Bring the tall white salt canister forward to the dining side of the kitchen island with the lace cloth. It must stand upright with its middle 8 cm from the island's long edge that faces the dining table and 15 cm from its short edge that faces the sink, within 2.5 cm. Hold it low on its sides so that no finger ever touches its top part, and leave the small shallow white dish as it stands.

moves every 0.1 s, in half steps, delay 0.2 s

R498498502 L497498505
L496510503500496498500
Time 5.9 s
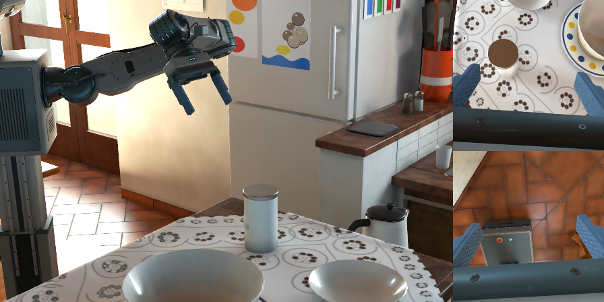C518 R288695562500600500400500492110e282674646 L491603639545577455429500429110e493580748

L496532499499490494500
L497562492498482488500
L496590490497474482500
L496610490497470478500
L497618494494470477500
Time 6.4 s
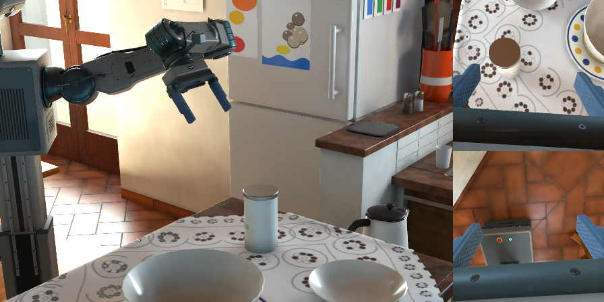C518 R289695562500600500400500492110e282674646 L491611638553574459436503424110e493580745

L498620500492472477500
L499620506491474479500
L502618510489476480500
L502618514489480481500
L504616515487482482500
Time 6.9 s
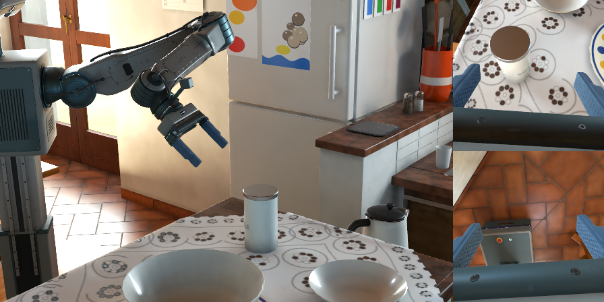C518 R288695562500600500400500492110e282674646 L491635637571563468453508412110e491572732

L507616517487484482500
L511614517485488482500
L513614516483490482500
L513606516483492484500
L511592517486494486500
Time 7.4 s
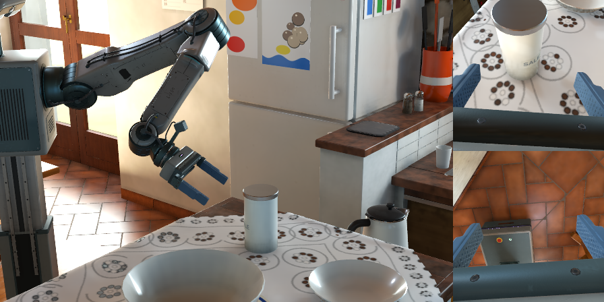C518 R288695562500600500400500492110e282674646 L494659640582550471464505407110e487570711

L508570515488496490500
L506550511491498493500
L504530510493500495500
hold
hold
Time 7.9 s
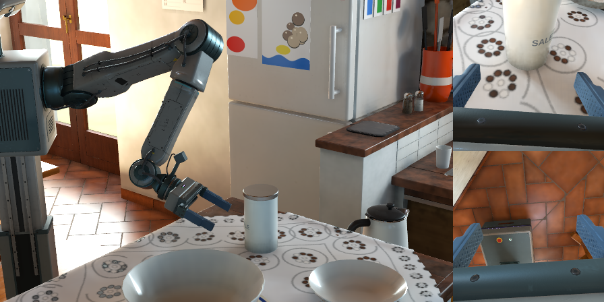C518 R289695562500600500400500492110e282674646 L496673642586541470467500406110e483574694

hold
hold
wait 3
L497494505
hold
L497494505
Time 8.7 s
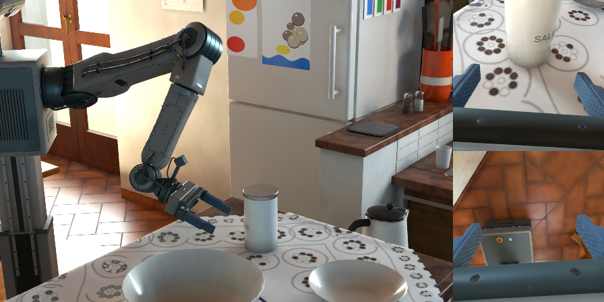C518 R288695562500600500400500492110e282674646 L496674642586541469466500406110e483575694

hold
hold
L515506496
L535516488
L561524478
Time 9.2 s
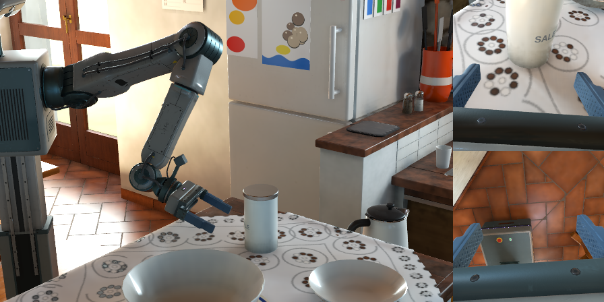C518 R289695562500600500400500492110e282674646 L496674642586541469466500406110e483575694

L580528471
L594524467
L598518466500498500500
L586512470
L571506475500500500500
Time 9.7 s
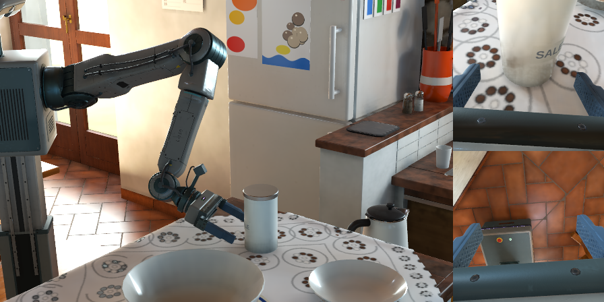C518 R289695562500600500400500492110e282674646 L512680636586541470467500406110e486580696

L550500482
L533498489
L517496495
hold
hold
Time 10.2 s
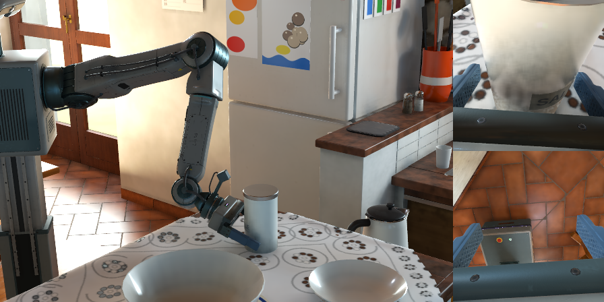C518 R289695562500600500400500492110e282674646 L523681632586541470467500406110e486582697

L498496502500500500460
L498496502500500500460
L499496504500500500460
hold
L499496504500500500460
L498496502500500500460
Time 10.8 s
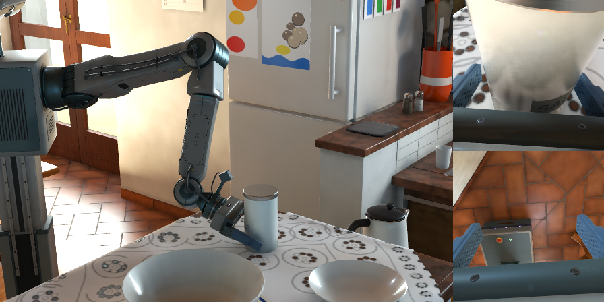C518 R289695562500600500400500492110e282674646 L523681632586541470467500406085e487582697

L498496502500500500490
L498496502500500500490
L498496502500500500490
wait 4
L495486507
L490476514502498500500
L481464531500494498500
L466460552500488498500
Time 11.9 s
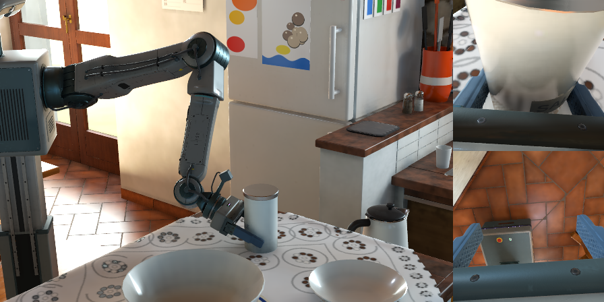C518 R289695562500600500400500492110e282674646 L523681633586542470467500406079e487582699

L449464577500482498500
L438474593500480498500
L431484604500478498500
L428492609500476500500
L428494610500474500500
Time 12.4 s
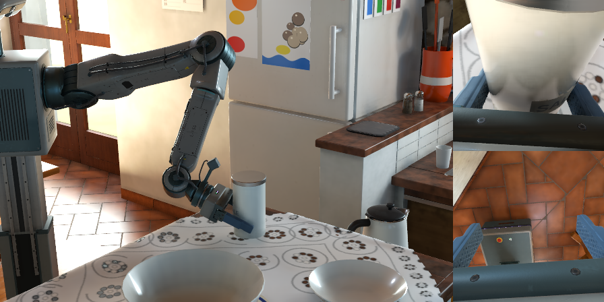C518 R288695562500600500400500492110e281674646 L514676646589541479477500403079e492585711

L430494608500474500500
L436492597500478498500
L444492584502482498500
L458492565502486500500
L469494547502490500500
